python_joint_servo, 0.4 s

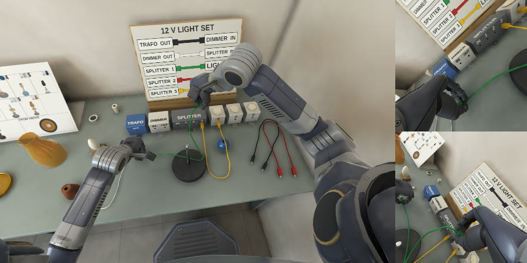R joints 34 59 -64 107 46 -88 25, 493 -76 251, 0 0 -100, 88 47 0, 6, tips 16 35 124, 23 56 125, 6 57 125, -10 42 56, -22 42 51. L joints 87 21 -108 105 8 -62 21, 447 172 34, 0 0 -100, -99 10 0, 6, tips 15 -34 125, 24 -53 126, 6 -57 126, -10 -40 61, -21 -39 55. Torso joints 620. Base. Camera 103 -9 688, 54 -8 -84, -14 -99 0
right.servo_j([0.600, 1.025, -1.114, 1.874, 0.798, -1.532, 0.444])
right.gripper.move(0.006)
right.move_thumb(0.016, 0.035, 0.124)
right.move_index(0.023, 0.056, 0.125)
right.move_middle(0.006, 0.057, 0.125)
right.move_ring(-0.010, 0.042, 0.056)
right.move_little(-0.022, 0.042, 0.051)
left.servo_j([1.525, 0.374, -1.878, 1.830, 0.140, -1.086, 0.359])
left.gripper.move(0.006)
left.move_thumb(0.015, -0.034, 0.125)
left.move_index(0.024, -0.053, 0.126)
left.move_middle(0.006, -0.057, 0.126)
left.move_ring(-0.010, -0.040, 0.061)
left.move_little(-0.021, -0.039, 0.055)
torso.move(0.620)
base.move(0.000, 0.000, 0.000)

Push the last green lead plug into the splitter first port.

right.servo_j([0.720, 0.997, -1.099, 1.599, 1.125, -1.355, -0.265])
right.gripper.move(0.000)
right.move_thumb(0.017, 0.051, 0.119)
right.move_index(0.022, 0.048, 0.123)
right.move_middle(0.006, 0.049, 0.121)
right.move_ring(-0.011, 0.043, 0.056)
right.move_little(-0.021, 0.041, 0.051)
left.servo_j([1.129, 0.554, -1.469, 1.879, 0.519, -1.241, 0.096])
left.gripper.move(0.000)
left.move_thumb(0.016, -0.048, 0.121)
left.move_index(0.022, -0.047, 0.124)
left.move_middle(0.005, -0.049, 0.122)
left.move_ring(-0.010, -0.040, 0.058)
left.move_little(-0.021, -0.040, 0.052)
